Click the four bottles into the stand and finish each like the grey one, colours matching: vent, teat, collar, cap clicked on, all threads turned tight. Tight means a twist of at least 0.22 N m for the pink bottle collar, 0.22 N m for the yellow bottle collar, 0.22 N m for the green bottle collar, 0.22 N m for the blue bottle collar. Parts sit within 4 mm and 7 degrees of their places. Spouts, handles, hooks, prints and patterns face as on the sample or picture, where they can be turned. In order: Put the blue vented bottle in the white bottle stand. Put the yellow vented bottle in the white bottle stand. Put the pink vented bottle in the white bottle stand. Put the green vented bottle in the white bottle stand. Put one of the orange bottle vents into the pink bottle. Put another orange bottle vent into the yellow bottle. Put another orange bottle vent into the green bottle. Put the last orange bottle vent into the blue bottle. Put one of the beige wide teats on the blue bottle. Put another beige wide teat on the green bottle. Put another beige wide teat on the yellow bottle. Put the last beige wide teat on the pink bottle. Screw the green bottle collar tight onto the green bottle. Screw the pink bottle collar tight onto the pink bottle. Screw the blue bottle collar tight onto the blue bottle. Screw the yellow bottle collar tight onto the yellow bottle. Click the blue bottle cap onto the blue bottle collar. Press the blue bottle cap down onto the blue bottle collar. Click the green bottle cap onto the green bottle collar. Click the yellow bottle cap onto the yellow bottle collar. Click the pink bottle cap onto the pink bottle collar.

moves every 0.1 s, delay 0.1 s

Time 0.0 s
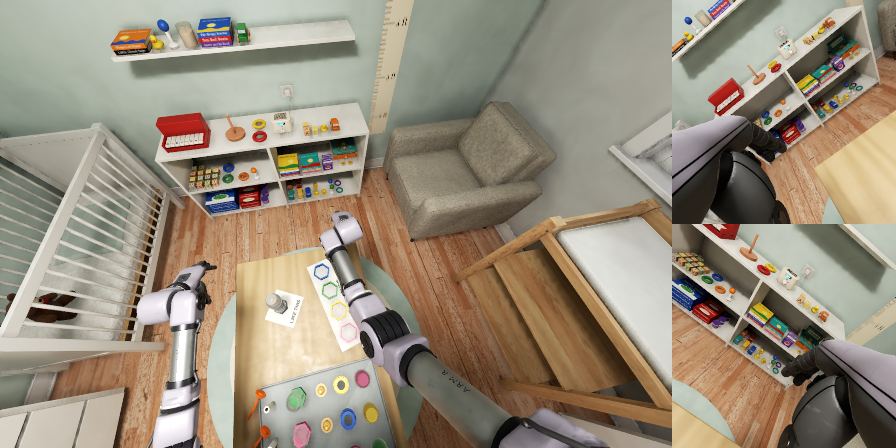C561 R502703357500600500481500598096t515488623i526605624m505606625r484606622l460602603e526636258 L391692301500600500519500402096t515512623i526395624m505394625r484394622l460398603e422649201

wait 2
Lr501511501l500502501
Lr504542494l505524507
Lr505563467l511553495
Lr503551447l512560467
Lr501522457l507538454
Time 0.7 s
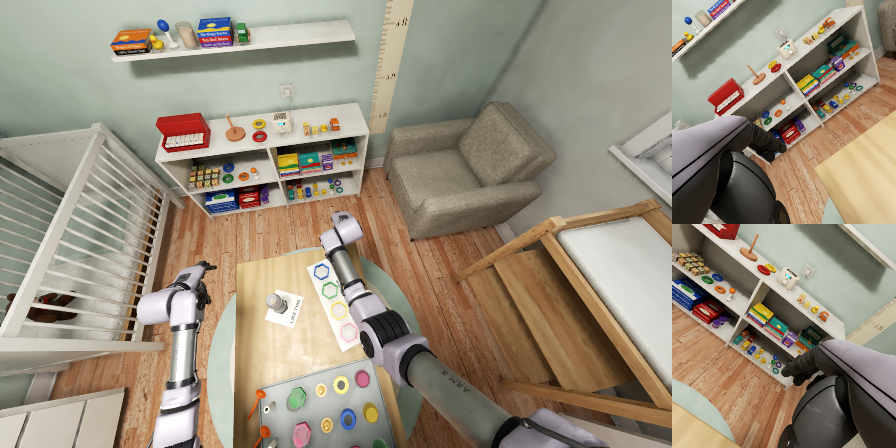C561 R502703357500600500481500598096t515488623i526605624m505606625r484606622l460602603e526636258 L391692301500600500519500402096t515512623i526395624m505394625r489450603l469439606e422649201

Lr500504479l502510466
Lr500501493l499499485
Lr500500495l500500493
Ll500500496 B499498503
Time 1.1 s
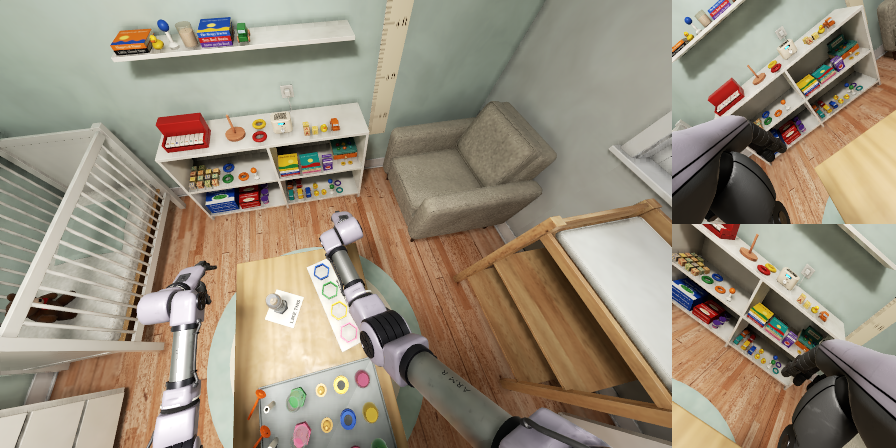C561 R502703357500600500481500598096t515488623i526605624m505606625r484606622l460602603e526636258 L391692301500600500519500402096t515512623i526395624m505394625r489461569l473462563e422649201

B495493510
B490486521
B485479532
B481473542
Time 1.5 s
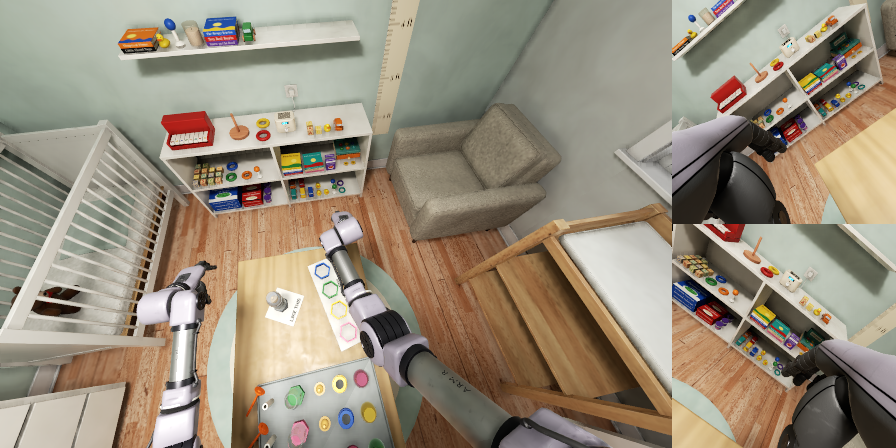C561 R501702355500600500480500598096t515488623i526605624m505606625r484606622l460602603e527635256 L391691297500600500520500402096t515512623i526395624m505394625r489460566l473462560e423648198

B477467550
B474461558
B471456566
B469451573
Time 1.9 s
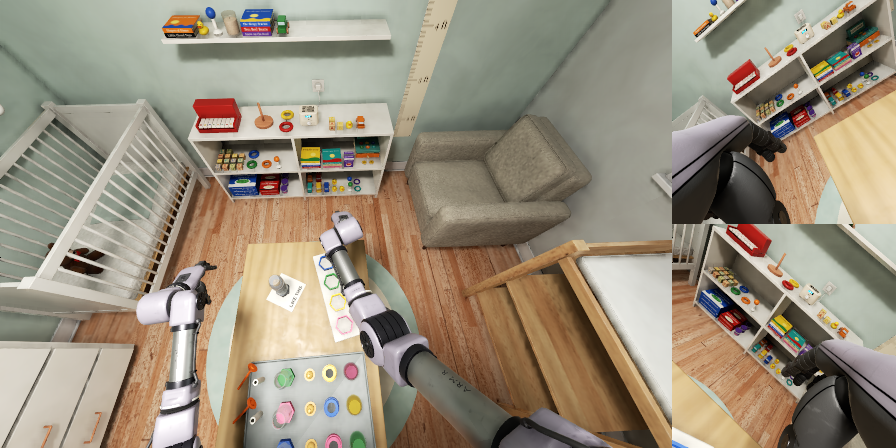C561 R502705354500600500479500598096t515488623i526605624m505606625r484606622l460602603e529637255 L393694294500600500521500402096t515512623i526395624m505394625r489460566l473462560e426650195

B468449575
B467447578
B466446580
B465445582
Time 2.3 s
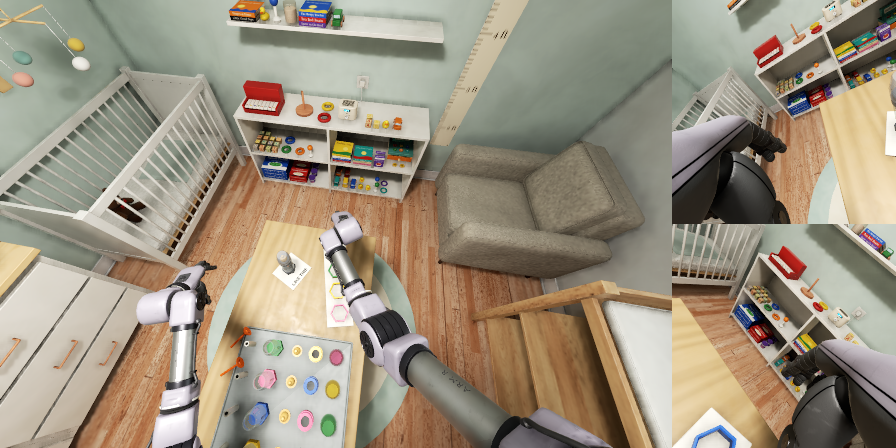C561 R499703351500600500475500597096t515488623i526605624m505606625r484606622l460602603e531636253 L392692288500600500525500403096t515512623i526395624m505394625r489460566l473462560e432649186

B466446579
B467447577
B469451573
B472456567
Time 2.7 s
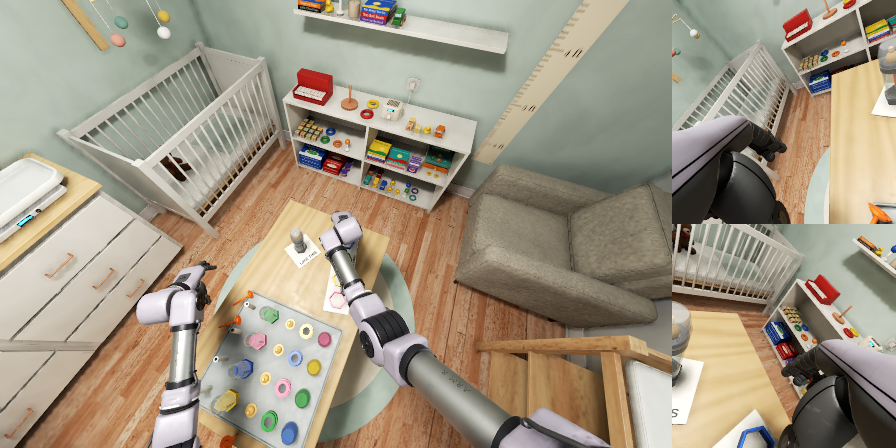C561 R502702355500600500479500598096t515488623i526605624m505606625r484606622l460602603e529635256 L393691296500600500521500402096t515512623i526395624m505394625r489460566l473462560e426648197

B474459561
B476465553
B480472543
B484477535
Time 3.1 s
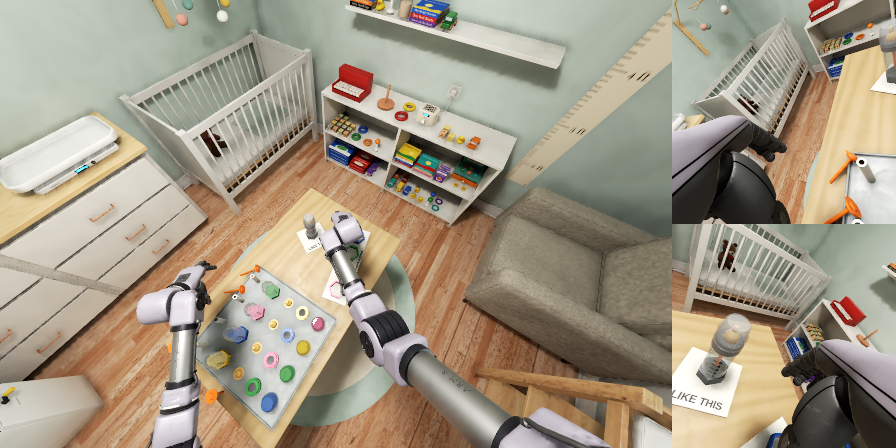C561 R502705351500600500478500597096t515488623i526605624m505606625r484606622l460602603e530637252 L394694291500600500522500403096t515512623i526395624m505394625r489460566l473462560e429650190

B489484524
B494492513
hold
hold
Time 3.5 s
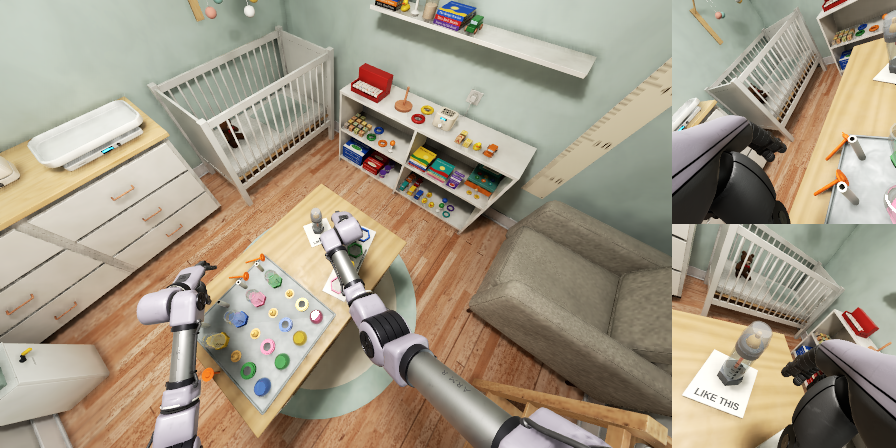C561 R498706357500600500481500598096t515488623i526605624m505606625r484606622l460602603e522639258 L388696301500600500519500402096t515512623i526395624m505394625r489460566l473462560e418652201

hold
hold
hold
R510491506503502500500 L505505493500504500500t500497501i500503501m500503500
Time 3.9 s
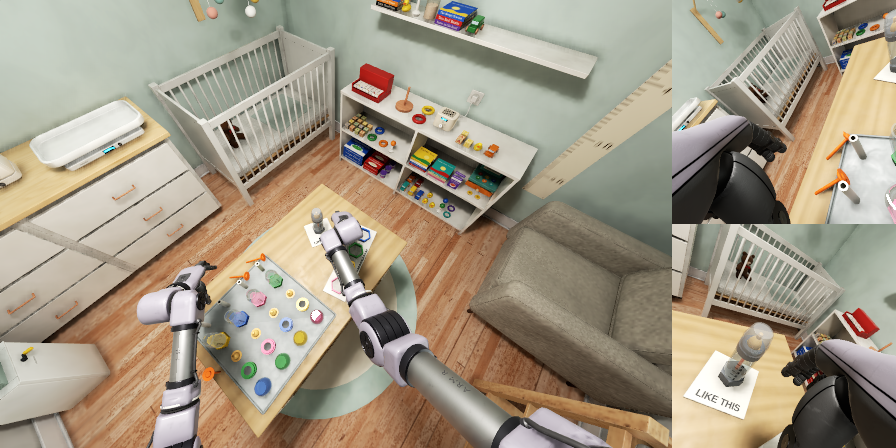C561 R498706357500600500481500598096t515488623i526605624m505606625r484606622l460602603e522639258 L388695301500600500519500402096t515512623i526395624m505394625r489460566l473462560e418652201

R522482513507504500500 L510510486500510500500t500494501i499506501m500507500
R536479513509505500500 L512512484500519500500t500491501i499509501m500510500
R545479510510506499500 L510512486500527500500t500490501i499510500m500510500
R551481503510507498500 L509511486500532500500t500489500i499510500m500510500
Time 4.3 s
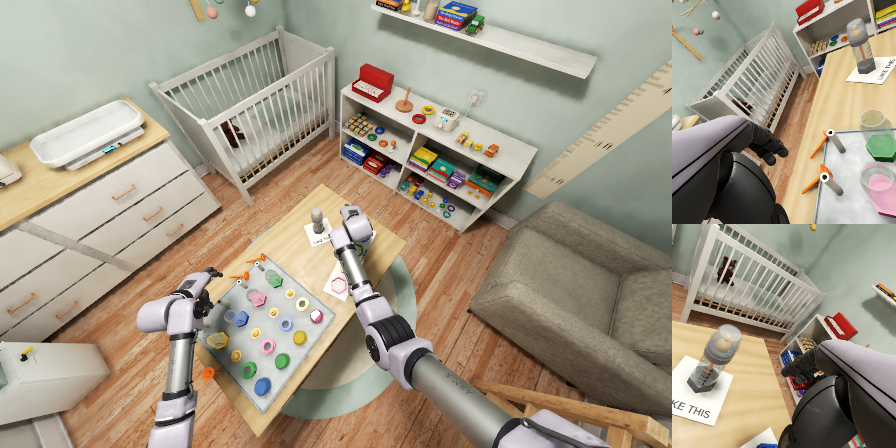C561 R509699362500599510487490599096t515488623i526605624m505606625r484606622l460602603e526642256 L391699296499600500499500400087t515504624i525403626m505402625r489460566l473462560e417652196

R554483496510507497500 L510512486500534500500t500489500i499510500m500511500
R554485490509506496500 L510513486500534499500t500489500i499510500m500511500
R552485486508505495500 L509513487500533499500t500498500i500499500m500502500
R549485480508504495500 L508513488500532499500t500487499i500505499m500506499r500500499l500500499
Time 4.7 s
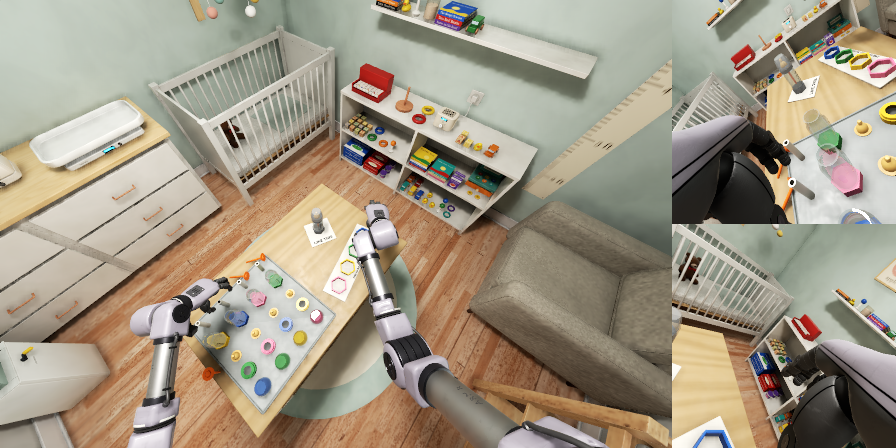C561 R532692361507597524495477597096t515488623i526605624m505606625r484606622l460602603e536649247 L396705290500600500452500412061t515491625i524416626m505415625r489460566l473462560e409649194

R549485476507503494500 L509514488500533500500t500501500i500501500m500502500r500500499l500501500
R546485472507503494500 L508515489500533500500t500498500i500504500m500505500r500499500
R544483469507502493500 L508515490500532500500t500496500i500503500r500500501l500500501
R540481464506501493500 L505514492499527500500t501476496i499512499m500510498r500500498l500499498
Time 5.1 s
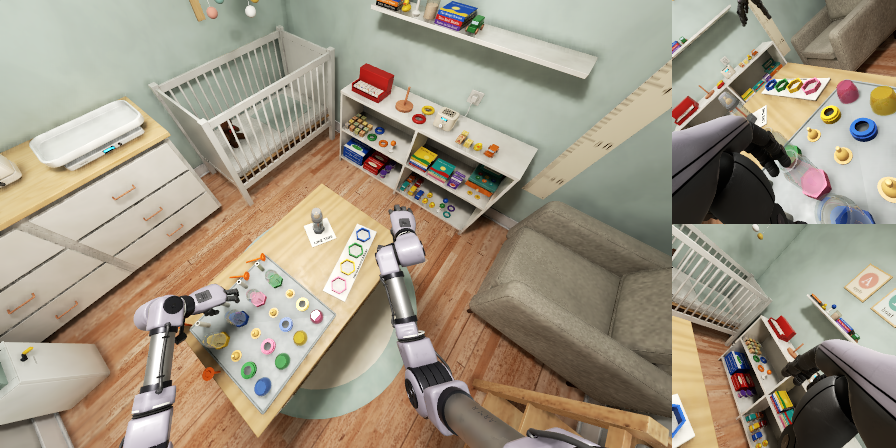C561 R555684348517592535497465594096t515488623i526605624m505606625r484606622l460602603e551656229 L400712285500600501413500450054t515488625i524418626m505419625r489460566l473463560e408648202

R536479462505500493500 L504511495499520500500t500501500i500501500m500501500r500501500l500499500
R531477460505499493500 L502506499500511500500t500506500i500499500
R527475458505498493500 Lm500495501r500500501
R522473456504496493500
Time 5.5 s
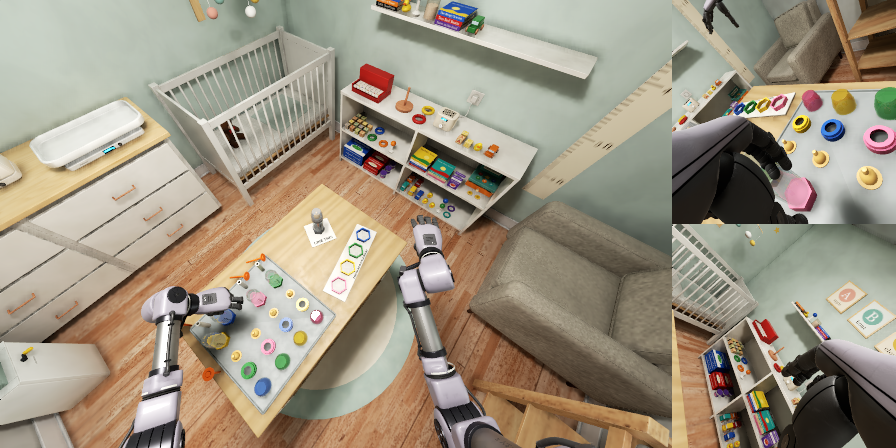C561 R569673331526587543492458590096t515488623i526605624m505606625r484606622l460602603e565656210 L401715283500600501405500467050t515485624i523420625m505421625r489460566l473462559e409648208

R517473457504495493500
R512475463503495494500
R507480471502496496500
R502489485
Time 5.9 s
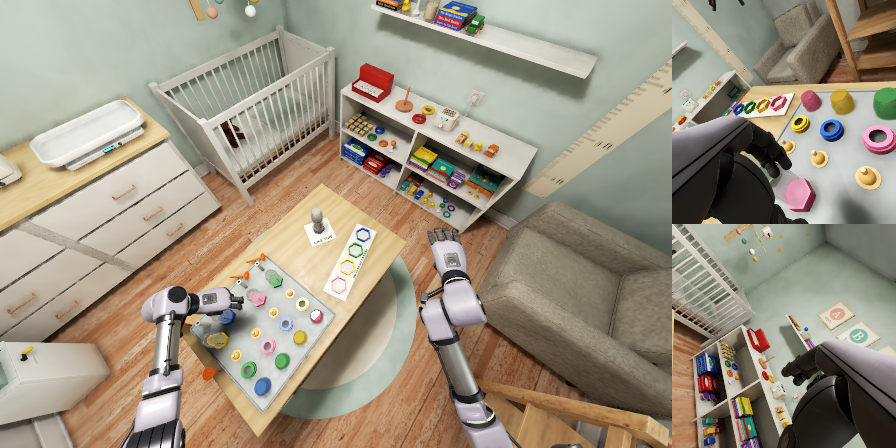C561 R575662316530582549482455587096t515488623i526605624m505606625r484606622l460602603e578651193 L401715283500600500406500467051t515486624i523420625m505420625r489460566l473462560e409648208

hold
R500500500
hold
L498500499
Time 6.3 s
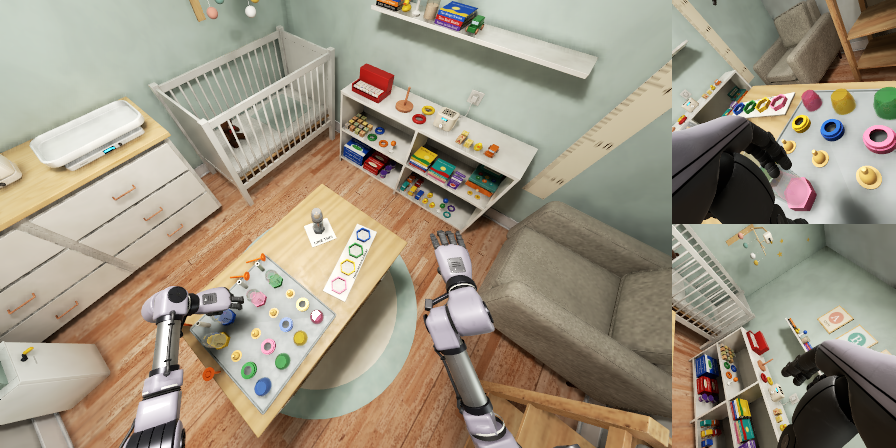C561 R575661314530582549481455587096t515488623i526605624m505606625r484606622l460602603e579650192 L401715283500600500406500467051t515486624i523420625m505420625r489460566l473462560e409648208

L490500498
L480500497
L470501496
L465503496499500500500
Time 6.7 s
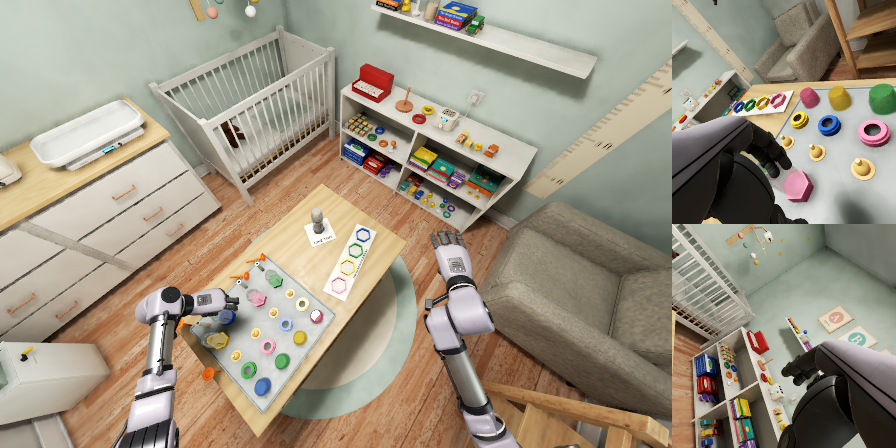C561 R575661314530582549481455587096t515488623i526605624m505606625r484606622l460602603e579650192 L395715283500600500406500467051t515486624i523420625m505420625r489460566l473462560e407646208

L471507496
L481509498
L490506498
hold
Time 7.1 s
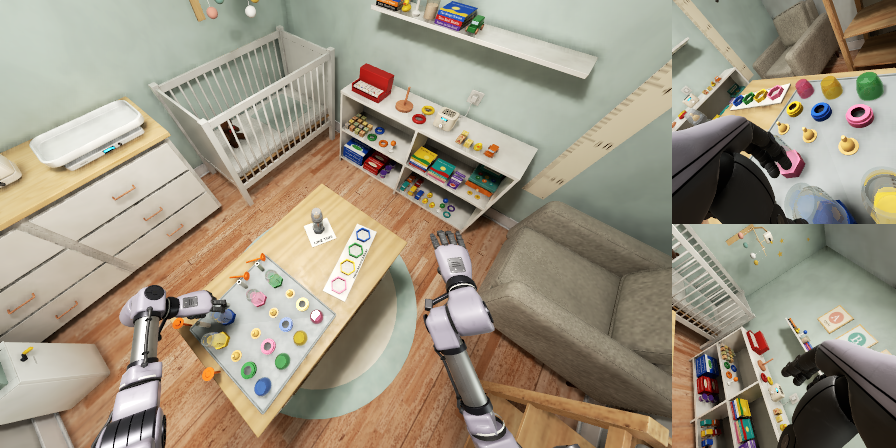C561 R575662314530582549481455587096t515488623i526605624m505606625r484606622l460602603e579650192 L384718281500600500406500467051t515486624i523420625m505420625r489460566l473462560e401642214

hold
hold
L500508500t500498500i500502500m500501500
L500516500t500494500i500505500m500505500
L501516500501500500500
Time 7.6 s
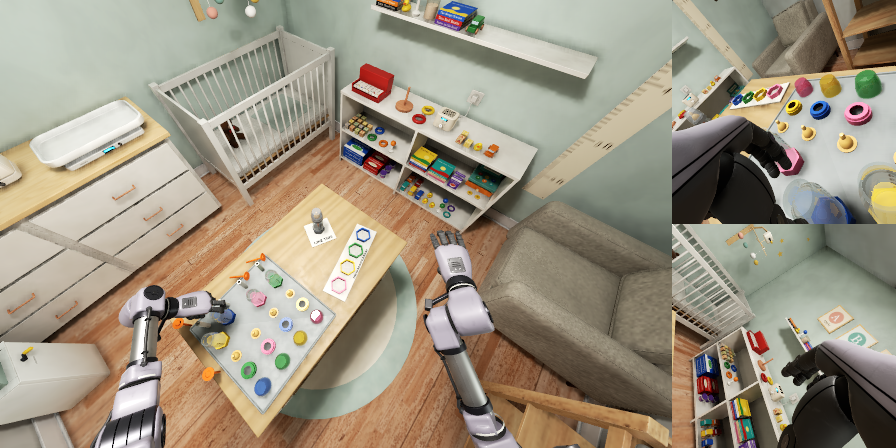C561 R575662314530582549482455587096t515488623i526605624m505606625r484606622l460602603e579650192 L384720281500600499406500467050t515486624i523421625m505420625r489460566l473462560e402642216

L500513500t500495500i500505500m500505500
L500508500t500497500i500505500m500505500
L501504501t500497500i500505500m500505500
Lt500497500i500505500m500505500
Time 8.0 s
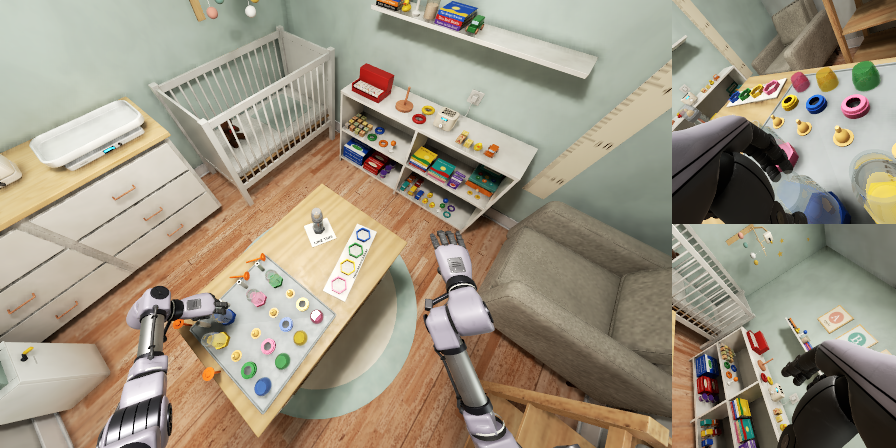C561 R575662314530582549482455587096t515488623i526605624m505606625r484606622l460602603e579650192 L384725281500600500406500467038t515480624i523428625m505427625r489460566l473462560e403642219

Lt500501500i500499500m500505500
Li500499500m500505500
Lt500494499i500504499m500502499
Lt501482497i499510498m500505498r500500498l500500498
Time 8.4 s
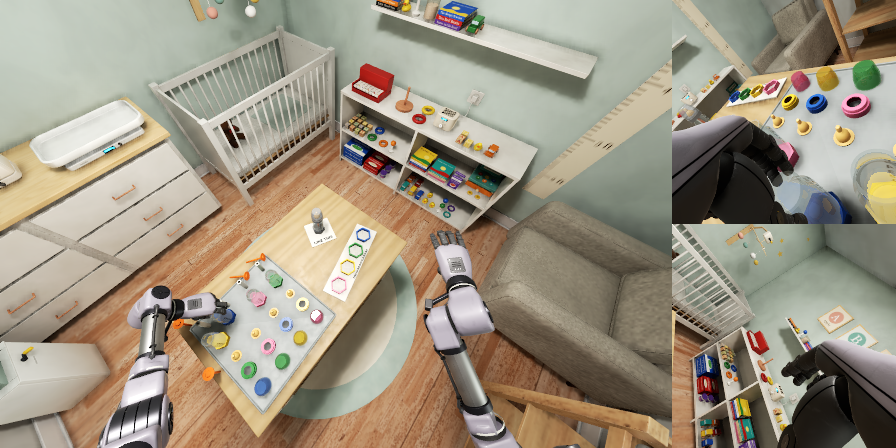C561 R575662314530582549482455587096t515488623i526605624m505606625r484606622l460602603e579650192 L384725281500600500406500467036t515481624i523429625m505431625r489460566l473462560e403642219

Lt501481496r500500497
L500498500t502480495i499510498m500508497l500500497
L502489501500498500500t502480495r500500497
L505478502500496500500t502479495i499512497m500510496r500500497l500500498
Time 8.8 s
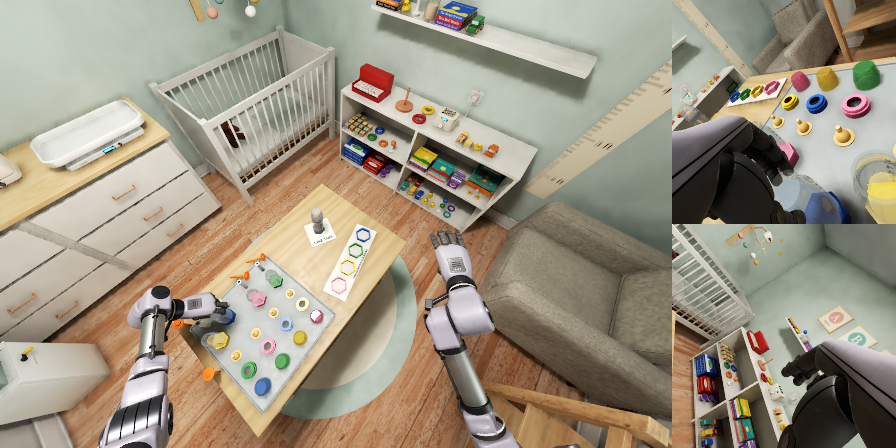C561 R575661314530582549481455587096t515488623i526605624m505606625r484606622l460602603e579650192 L384723281500600500406500466033t515478624i523429625m505431625r489460563l473462557e403642217

L515471506500491500500i499513497l500500498
L524468511500486499500t502477494m500511496r500500497l500500498
L524466516500484499500t503474493i499514497m500512496l500500498
L517463519500483500500t503472492i499515496m500513496r500499497l500499498
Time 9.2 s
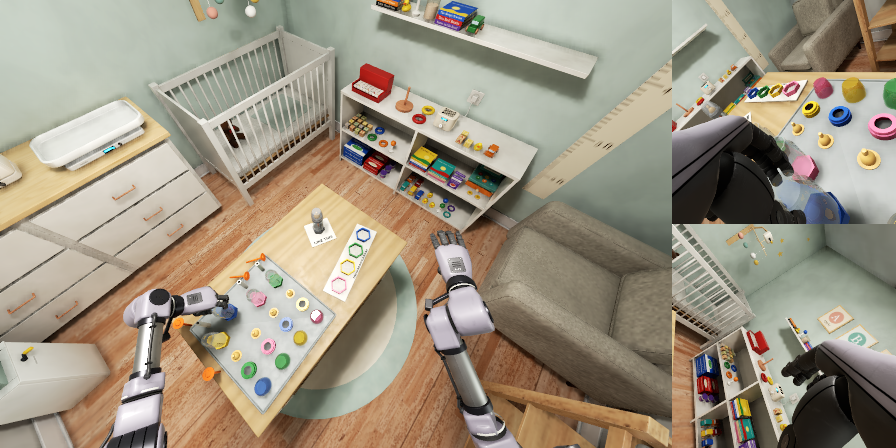C561 R575662314530582549481455587096t515488623i526605624m505606625r484606622l460602603e579650192 L391712285500600500412500452033t515478624i523430625m505431625r489460559l473462555e403644207

L501463519500483500500l500499498
L486464516500483499500l500499498
L474466513500483499500r500499499l500499498
L470469511500484500500
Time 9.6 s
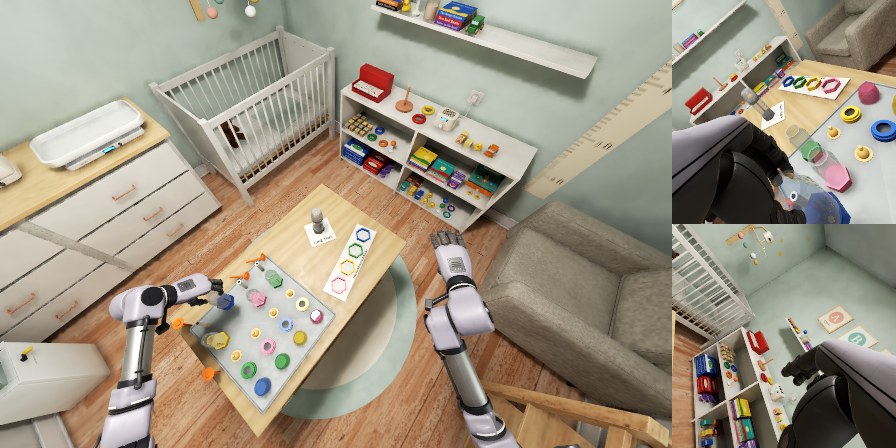C561 R575662314530582549481455587096t515488623i526605624m505606625r484606622l460602603e579650192 L390696292500600500427500432032t515478624i523430625m505431625r488459557l472461552e400643203

L477474509500487500500
L486478508501490500500r500499499
L494488504
L497496501500498500500
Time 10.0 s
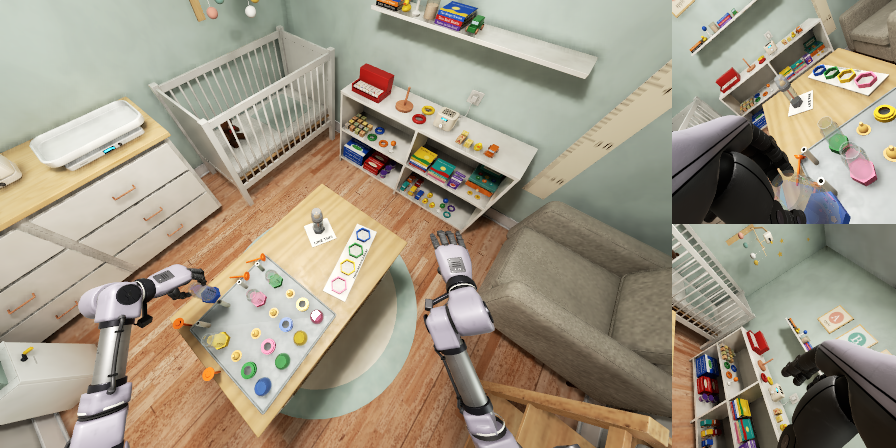C561 R575662314530582549481455587096t515488623i526605624m505606625r484606622l460602603e579650192 L381685296500600500440500420032t515478624i523430625m505431625r488458556l472460551e393638202

hold
L500500500
B500500499
B502498494
B504495483
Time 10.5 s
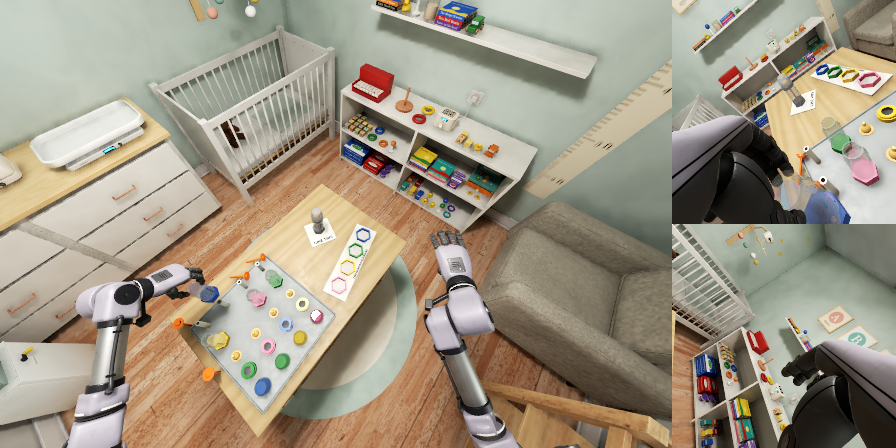C561 R575662314530582549482455587096t515488623i526605624m505606625r484606622l460602603e579650192 L381685296500600500441500420032t515478624i523430625m505431625r488457556l472460551e392638203

B506492470
B508488458
B510485447
B512482439
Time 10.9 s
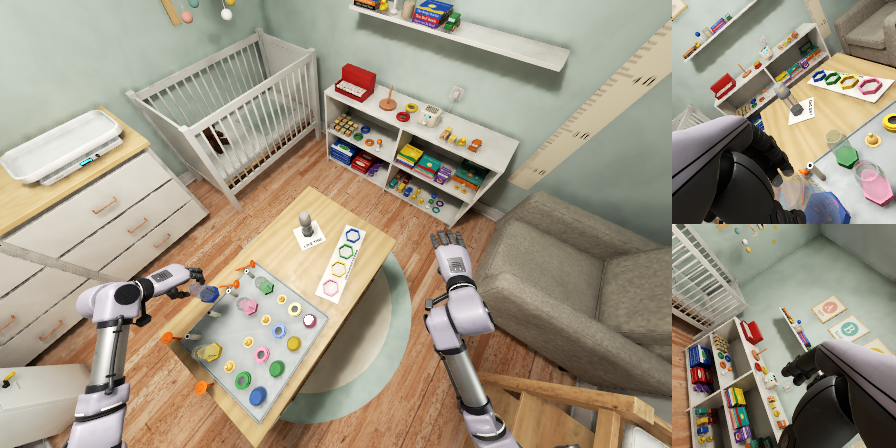C561 R580655311531582548485455588096t515488623i526605624m505606625r484606622l460602603e580644188 L385679299500600500438500422032t515478624i523430625m505431625r488457556l472460551e394631208

B514480431
B515479426
B515478423
B514478423
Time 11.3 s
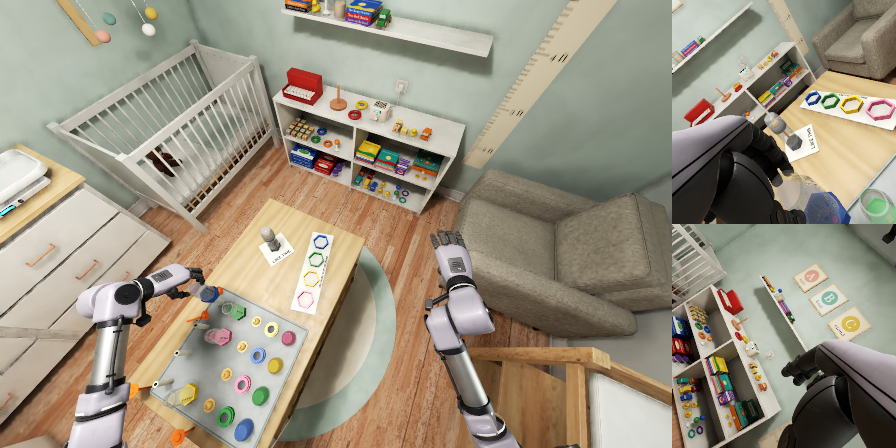C561 R584660310531582548483455588096t515488623i526605624m505606625r484606622l460602603e585649188 L390684296500600500439500421032t515478624i523430625m505431625r488457556l472460551e399636202

B514478424
B514478425
B513480431
B512482439
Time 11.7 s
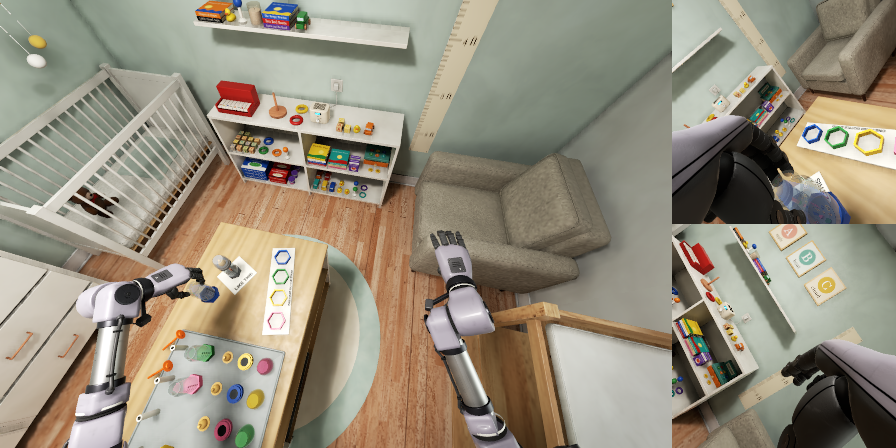C561 R582658313530582548483455588096t515488623i526605624m505606625r484606622l460602603e584647191 L388681298500600500439500421032t515478624i523430625m505431625r488457556l472460551e398634205

B510486449
B508489458
B506492470
B504494481
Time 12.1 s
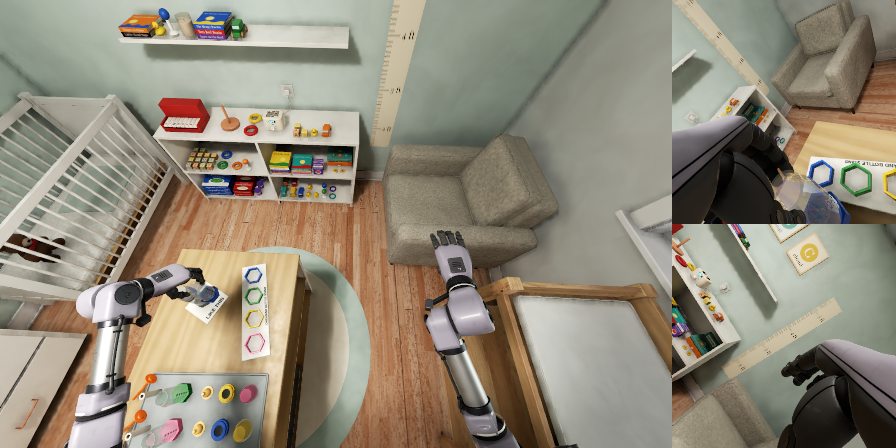C561 R579659313530582549482455587096t515488623i526605624m505606625r484606622l460602603e583648191 L386683295500600500440500420032t515478624i523430625m505431625r488457556l472460551e397635202

hold
hold
hold
hold
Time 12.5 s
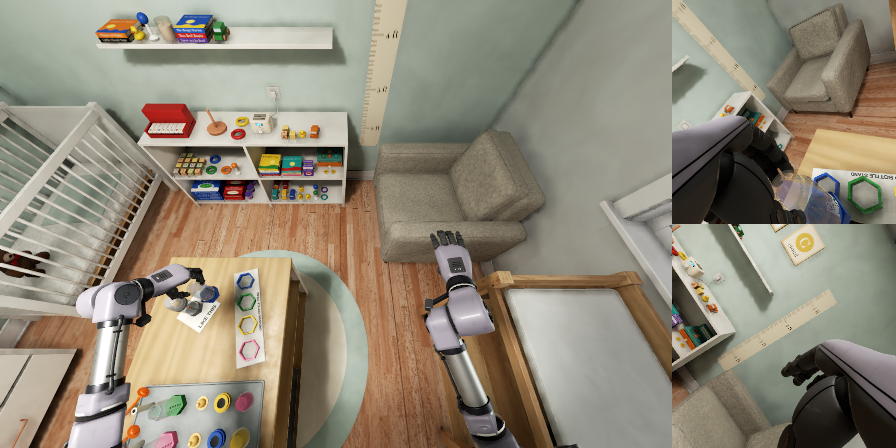C561 R578659314529582549481455587096t515488623i526605624m505606625r484606622l460602603e583648192 L385683295500600500441500419032t515478624i523430625m505431625r488457556l472460551e397636201

hold
hold
L504507508500499500500
L510515517500497500500
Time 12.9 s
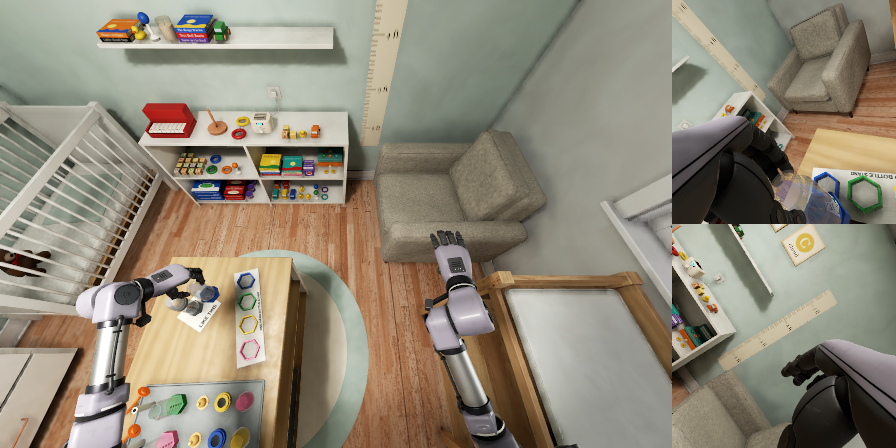C561 R579659314529582549481455587096t515488623i526605624m505606625r484606622l460602603e583648192 L385683295500600500441500419032t515478624i523430625m505431625r488457556l472460551e397635201

L517523526500494500500
L519526531500491500500
L520529533500489500500
L519532532500489501500
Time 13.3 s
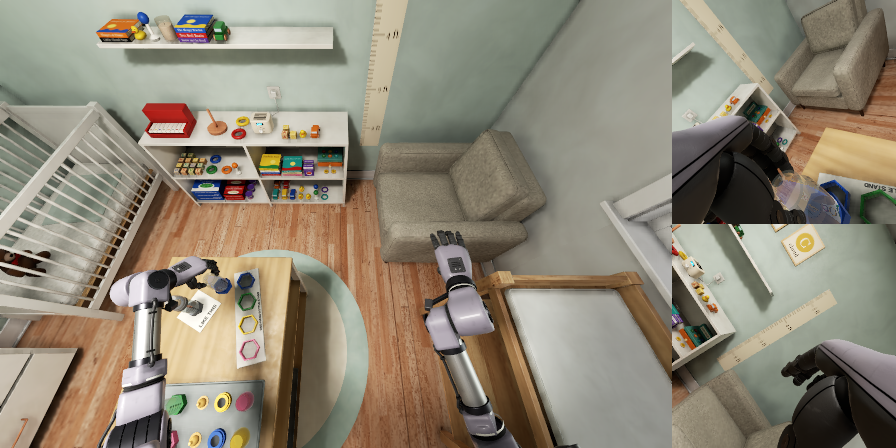C561 R579659314530582549481455587096t515488623i526605624m505606625r484606622l460602603e583648192 L393695308501600500451500413032t515478624i523430625m505431625r488457556l472460551e412643215

L517535527500489501500
L514537522501489501500
L508535514501491501500
L504528506500493501500
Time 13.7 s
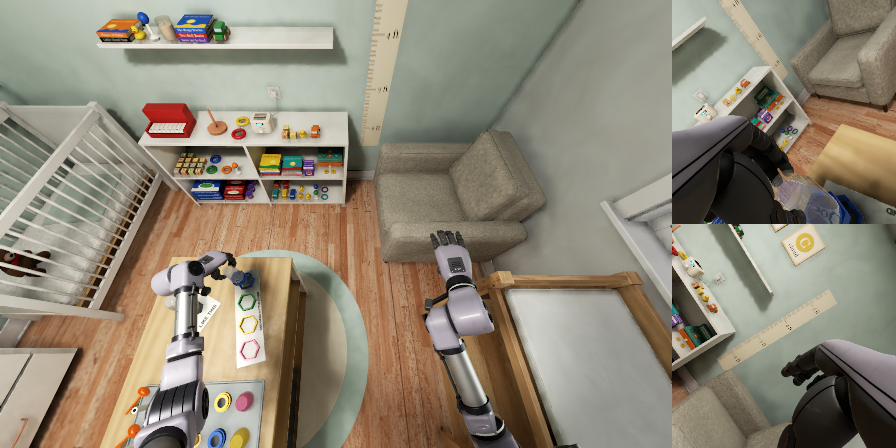C561 R579659314530582549481455587096t515488623i526605624m505606625r484606622l460602603e583648192 L399708317501600500464500407032t515478624i523430625m505431625r488457556l472460551e421645224

L500515502500496501500
hold
hold
L500500499
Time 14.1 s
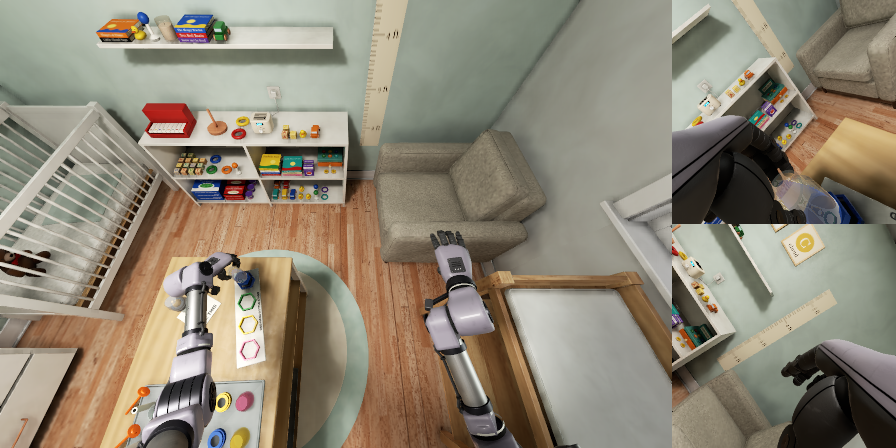C561 R579659314529582549481455587096t515488623i526605624m505606625r484606622l460602603e583648192 L399714318500600500468500405032t515478624i523430625m505431625r488457556l472460551e424644227

L500501499
L501505499500502500500
L502511499500503499500
L501515500500503499500
